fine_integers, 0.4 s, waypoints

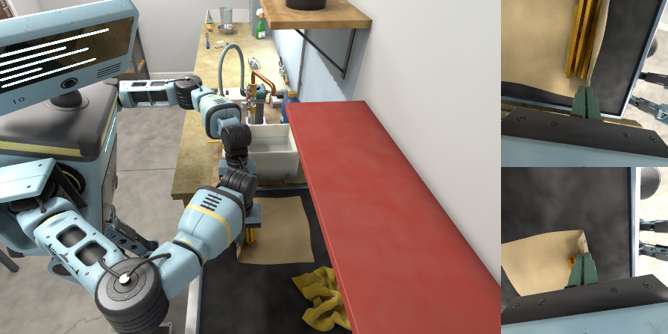R 462 -274 58, -2 -1 -100, -99 13 2, 2. L 484 -108 55, -3 -18 -98, -99 13 0, 2. Base. Camera 403 -737 746, 14 73 -67, 98 -19 0
46234,-27371,5793,20665,-23436,-112,222,48448,-10794,5479,19822,-22510,1757,187,0,0,0

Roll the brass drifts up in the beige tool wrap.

48992,-27754,5303,20726,-23493,-79,0,50994,-11128,5034,19797,-22481,1791,0,-1,2,2
